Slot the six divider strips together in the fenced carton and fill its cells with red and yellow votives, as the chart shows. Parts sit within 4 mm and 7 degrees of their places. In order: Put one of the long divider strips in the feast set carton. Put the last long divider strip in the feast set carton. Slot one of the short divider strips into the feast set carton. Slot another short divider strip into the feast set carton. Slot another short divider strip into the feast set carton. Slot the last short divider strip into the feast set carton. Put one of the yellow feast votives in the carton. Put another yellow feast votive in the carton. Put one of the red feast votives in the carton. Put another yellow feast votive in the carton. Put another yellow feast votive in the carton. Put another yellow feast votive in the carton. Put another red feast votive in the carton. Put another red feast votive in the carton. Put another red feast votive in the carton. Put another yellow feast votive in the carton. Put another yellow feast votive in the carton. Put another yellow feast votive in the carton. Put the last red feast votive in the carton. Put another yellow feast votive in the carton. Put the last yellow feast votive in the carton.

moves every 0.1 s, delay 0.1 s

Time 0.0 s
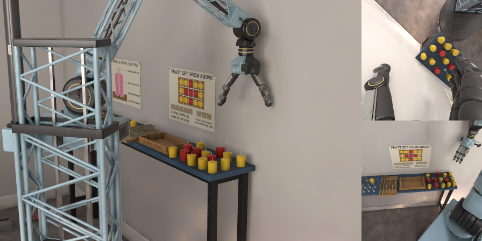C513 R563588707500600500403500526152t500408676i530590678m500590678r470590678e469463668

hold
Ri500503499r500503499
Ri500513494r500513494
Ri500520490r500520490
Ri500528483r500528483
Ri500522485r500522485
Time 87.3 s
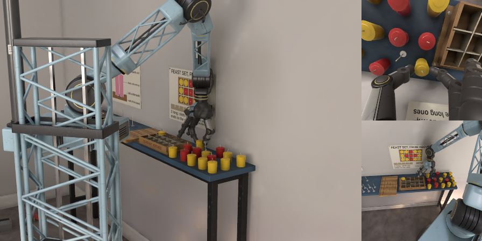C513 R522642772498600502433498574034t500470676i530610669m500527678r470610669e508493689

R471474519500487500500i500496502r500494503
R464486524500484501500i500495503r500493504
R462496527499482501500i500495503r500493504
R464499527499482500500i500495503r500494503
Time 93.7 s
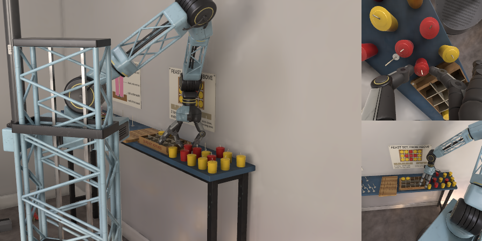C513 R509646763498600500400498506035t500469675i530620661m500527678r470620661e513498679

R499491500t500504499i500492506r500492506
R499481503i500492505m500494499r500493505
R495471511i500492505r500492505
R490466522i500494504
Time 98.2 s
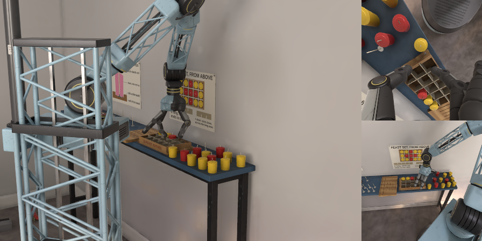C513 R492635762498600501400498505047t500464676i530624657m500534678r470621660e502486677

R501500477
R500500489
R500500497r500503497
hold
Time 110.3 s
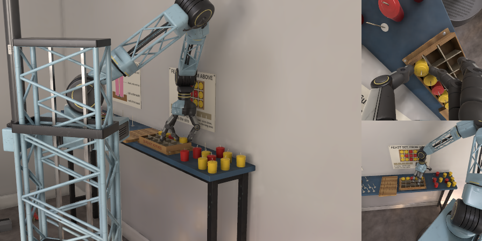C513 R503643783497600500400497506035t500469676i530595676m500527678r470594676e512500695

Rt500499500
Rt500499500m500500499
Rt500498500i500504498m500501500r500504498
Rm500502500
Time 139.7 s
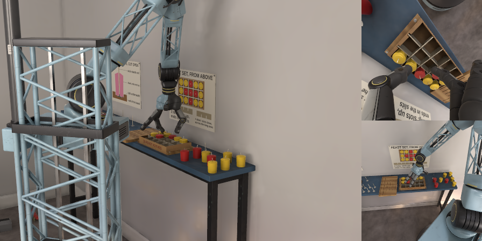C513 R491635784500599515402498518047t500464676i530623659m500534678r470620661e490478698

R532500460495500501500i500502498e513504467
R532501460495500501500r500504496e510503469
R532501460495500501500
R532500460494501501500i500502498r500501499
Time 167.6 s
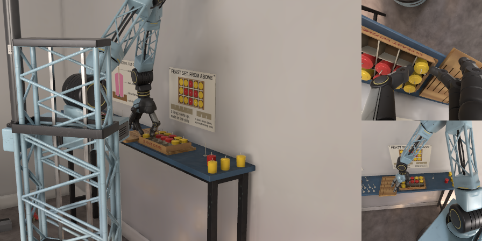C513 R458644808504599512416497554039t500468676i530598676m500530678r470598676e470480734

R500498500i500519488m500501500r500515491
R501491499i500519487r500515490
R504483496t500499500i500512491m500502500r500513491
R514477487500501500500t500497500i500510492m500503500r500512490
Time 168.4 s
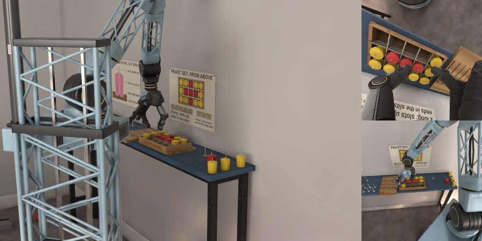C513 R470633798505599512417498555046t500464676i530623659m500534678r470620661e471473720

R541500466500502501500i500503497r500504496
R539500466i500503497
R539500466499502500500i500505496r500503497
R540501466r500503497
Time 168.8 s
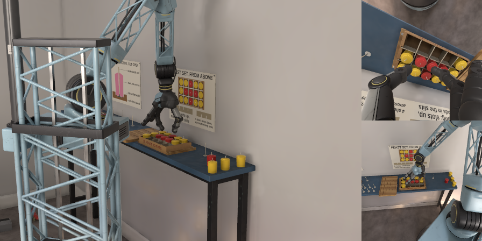C513 R487633783504599512418496557047t500464676i530620661m500534678r470621660e478472706

R540501466499502500500i500505496
R540500466i500504496
R540500467500502499500i500502498
R540500467500502499500r500503497e512504470
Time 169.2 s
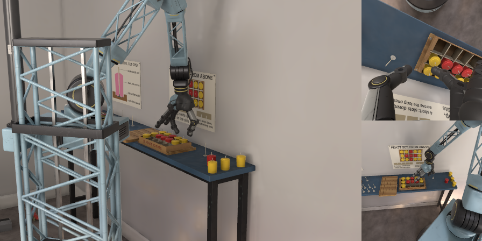C513 R505633768504599512419497559047t500464676i530624657m500534678r470621661e483472693

R539500466
R540500466500502500500
R539500467r500503497
R539500467
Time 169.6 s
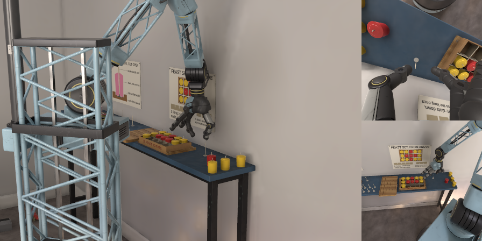C513 R522633754505599512421497561047t500464676i530625657m500534678r470620662e489474680

R540500466499502500500r500503497
R540500466r500503497
R539500467500502499500r500503497
R540500467500502499500r500503497e509511472
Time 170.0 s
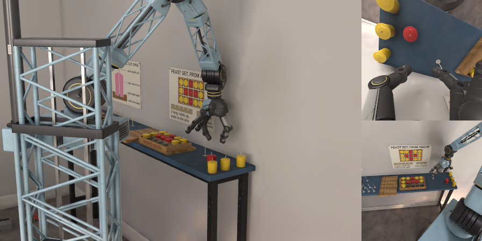C513 R540633739505599511422497562047t500464676i530625657m500534678r470617663e493478667

R539500467
R538501468500501500500r500505496
R535502471
R526504478499501499500
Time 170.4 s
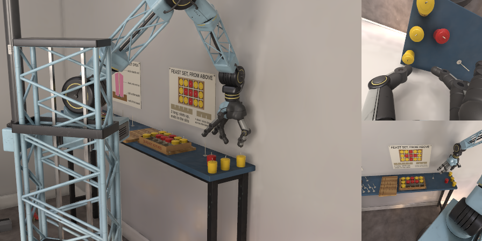C513 R557633724505599512423496564047t500464676i530625657m500534678r470617664e498484655

R515506487r500505496
R507504495500501499500r500505496
hold
hold
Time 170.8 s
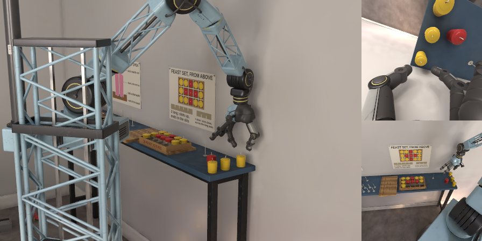C513 R563635719506599511424497565047t500464676i530625657m500534678r470623658e500487651

Rr500502498
hold
hold
R499508499
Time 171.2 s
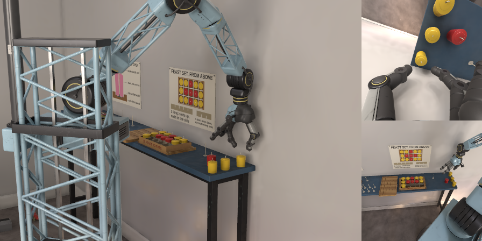C513 R563635719506599511424497565047t500464676i530625657m500534678r470623659e500487651

R499517499499500500500
R499522499
R500521501t500502500m500498500r500502498
R500515499t500505500m500495500
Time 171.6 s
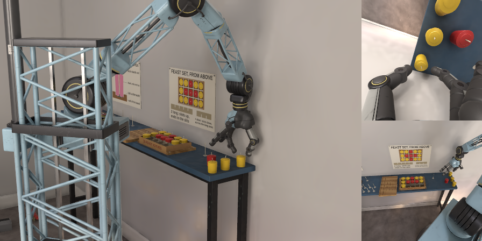C513 R562642719506599511424498565047t500464676i530625657m500534678r470623659e503489653

R500509500m500495500
R499504500t500505500m500495500
Rt500505500m500496500
R500500500t500502500i500499501m500496499r500502498
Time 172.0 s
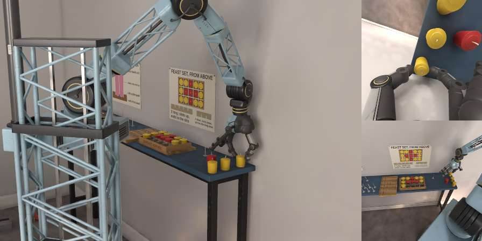C513 R562646719506599511424498565036t500469676i530625657m500528678r470622659e506492654

Rt500504499i500495505m500492498r500499500
Rt500507498i500493506m500487496r500495504
Ri500493506r500493506
R500498500t500508498i500492506r500494504
R499490501i500492506m500488497r500495503e496497493
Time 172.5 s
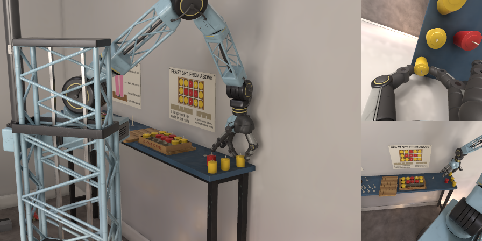C513 R562646719506599511424498565034t500470676i530618663m500527678r470614666e505492654

R497480502i500492506r500496503e490492492
R491469507500498500500i500492505r500492505e482483496
R482462514500497501500i500492505r500493504
R471467523500496501500i500494504r500497502
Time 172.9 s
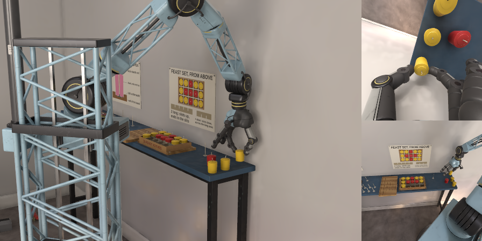C513 R561638720506599511423498564034t500470676i530610669m500527678r470609670e501488652

R463479529500494500500i500493504r500497501
R459490534500494500500
R458496535500494501500i500498501r500498501
R458499534500493501500i500498501r500496502
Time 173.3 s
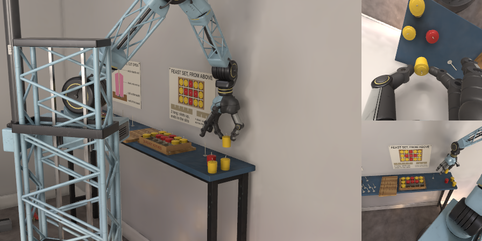C513 R544628734505599511418498557034t500470676i530600674m500527678r470601673e491477661

R458499534500493501500e495493519
R457500534501493501500e495494520
R457500534501494500500r500497501e494494523
R457500534500494500500
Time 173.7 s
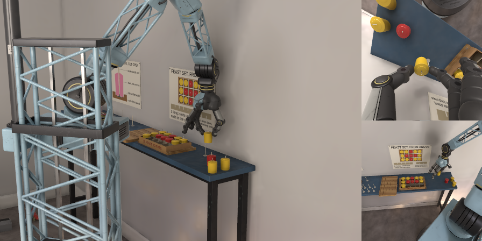C513 R528627747504599511413498549034t500470676i530600675m500527678r470599675e489475668

R457500534500493501500
R458500534500493501500i500499500r500498501
R458499534500493500500
R458499535501493500500
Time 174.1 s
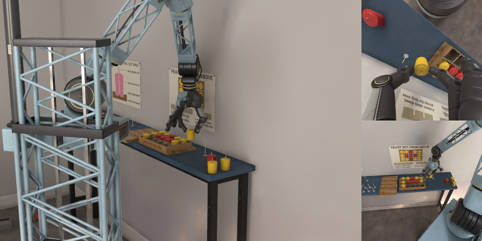C513 R509628762503599511409498541034t500470676i530599675m500527678r470596676e486472680

R458500534501493501500i500497501
R458500533500494501500
R457500534500494500500e496503528
R457500535500493500500e497504529
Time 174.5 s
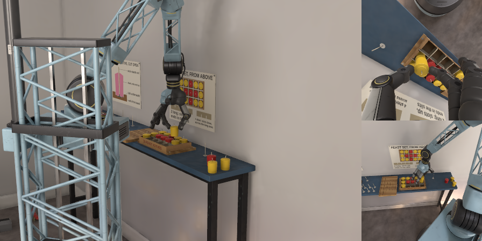C513 R491628777501599512405498531034t500470676i530596676m500527678r470595677e482472693

R458502534501493501500
R460505533501494501500
R464508530500494500500
R475512521500496500500
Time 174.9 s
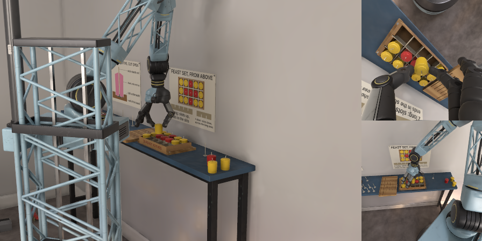C513 R472629792500599512402498522034t500470676i530596676m500527678r470595677e480474707

R486514510501498500500
R495508503
hold
hold
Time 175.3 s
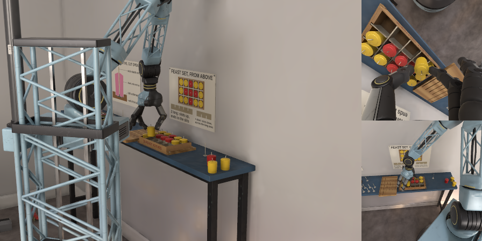C513 R465634798500599512402498518034t500470676i530596676m500527678r470595677e479476716

hold
hold
R500505501
R501510501
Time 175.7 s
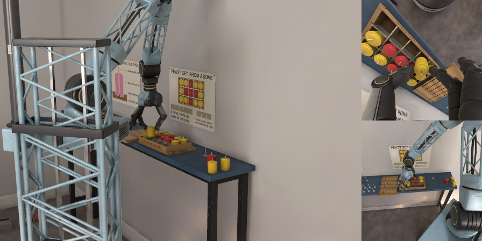C513 R465634798500599513402498518034t500470676i530596676m500527678r470595677e480477717

R501515501
R500517500
R500515500
R500512500t500506498m500491497
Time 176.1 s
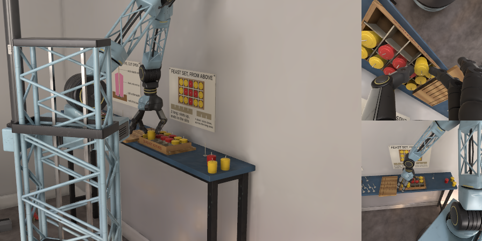C513 R465640798500599512402497518034t500470676i530596676m500527678r470595677e481479721

R500507500t500502499m500497499
R500503500t500499500m500501500
hold
Rt500499500
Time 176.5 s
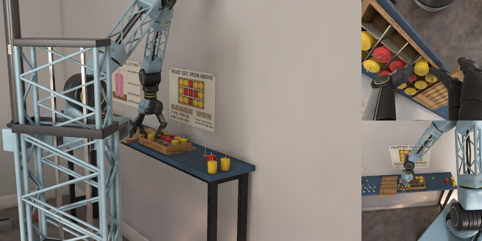C513 R465643798500599512402498518036t500469676i530596676m500528678r470595677e481481723

R500500500t500499500m500501500
Rt500497500m500502500
Rt500497500m500503500
Rt500499500i500512494r500512493
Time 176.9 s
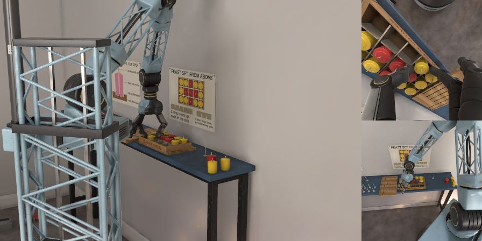C513 R465643798500599512402498518038t500468676i530596676m500529678r470595677e481481724

R500498499i500519489r500517491
R503491496r500517490
R507484491499500500500t500499500i500514491m500502500r500514491
R518482479t500498500i500510492m500503500r500512491e510493467
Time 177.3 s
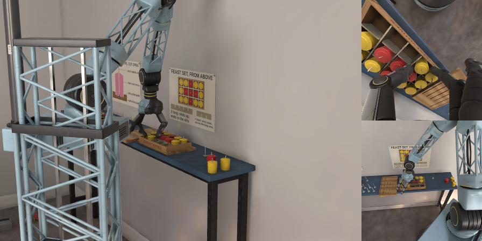C513 R465642798500599513402498518042t500466676i530611667m500531678r470610669e480480722

R528485468498500501500i500508493r500510492e513493458
R535490460t500498500i500506495r500507494e513494457
R536496458498500501500e512496460
R536500457497500501500
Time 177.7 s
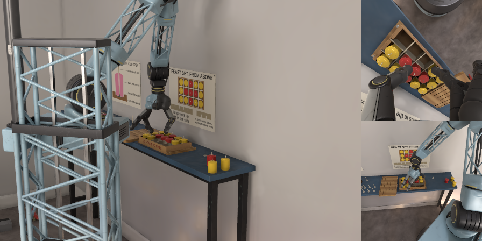C513 R476635785500599511402498518046t500465676i530622659m500534678r470622659e484476706

R537500458
R537500457498500500500r500501499
R536500457497500500500
R536500458
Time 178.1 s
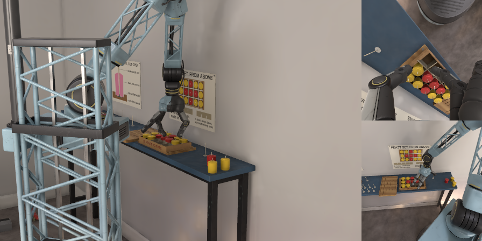C513 R494635764499600508402497518047t500464676i530624657m500534678r470624657e489475685

R537500459498500501500i500500499e509504463
R537500458497500501500e508505463
R537501458i500501499e505505466
R536501458497501500500e503504468
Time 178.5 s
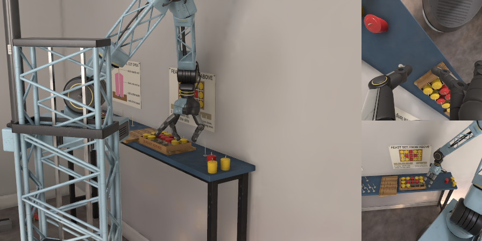C513 R508635748497600505402496517047t500464676i530623658m500534678r470624657e492477673

R536499458e503504470
R536500459498500500500e502505472
R533500462498500500500e502506475
R525500471498500500500e501505482
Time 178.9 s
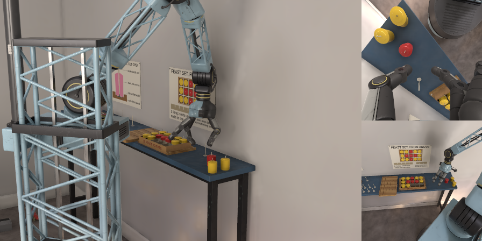C513 R524635730497600503402496518047t500464676i530625657m500534678r470624657e494479659

R517500481e500503490
R508500491e500501497
R502500497499500499500e500500501
hold
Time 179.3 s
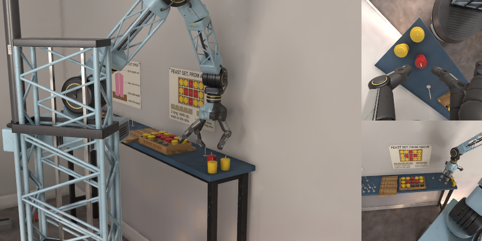C513 R532635720497600501402496518047t500464676i530625657m500534678r470624657e494481652

hold
hold
R500508501
R501517501500501500500
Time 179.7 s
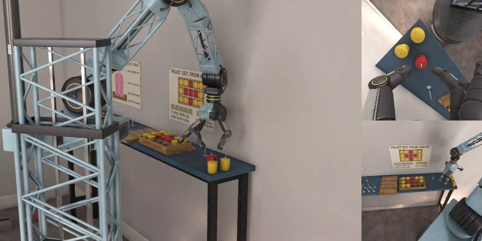C513 R532635720497600500402497518047t500464676i530625657m500534678r470624657e494481653

R501521501
R500520500t500502500m500498500
R499515500t500505500m500494500
R500510500
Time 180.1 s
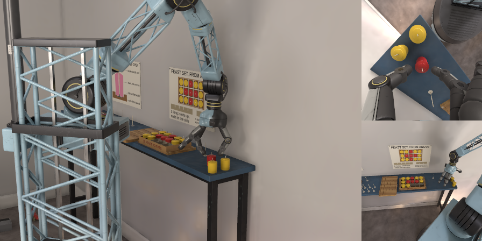C513 R532643721497600501402497519047t500464676i530625657m500534678r470624657e499485655

Rt500505500m500494500
Rt500502500m500499500
Rt500503499i500498502m500494498r500499501
R499500500t500506498i500493506m500490497r500494505
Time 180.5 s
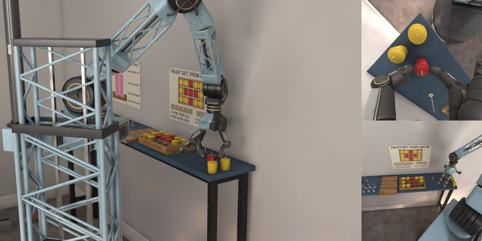C513 R532646721497600501402497519037t500469676i530625657m500529679r470624657e501486656

Rt500508498i500493506m500487496r500493506
Ri500492506m500489497r500492506
R500498500t500508498i500492506m500489497r500492506
R500491501i500492506r500492506
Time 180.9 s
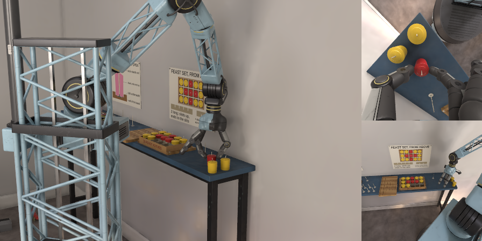C513 R532646721497600501402497519034t500470676i530617664m500527678r470617663e501486656

R497481503i500492505r500492505
R489472511i500492505r500492505
R480469521i500492505r500492505e480482507
R473476531i500492505r500492505e485485515
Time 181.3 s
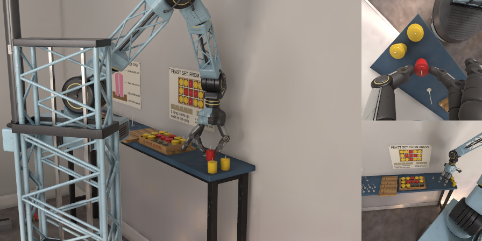C513 R529637724497600501402497519034t500470676i530607670m500527678r470607670e493479657

R469486536i500492504r500492504e491489523
R466494539r500492504e495493528
R464497540500500500500e497496530
R464499540i500496502r500496502
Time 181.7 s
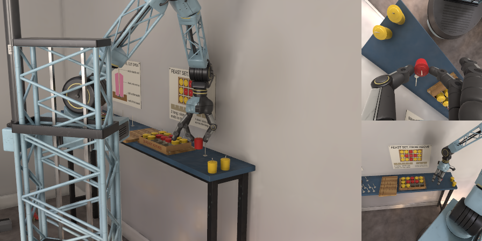C513 R517631738497600500402497519034t500470676i530598675m500527678r470599674e490476666

R465500540
R465500540
R465500540
R464500540
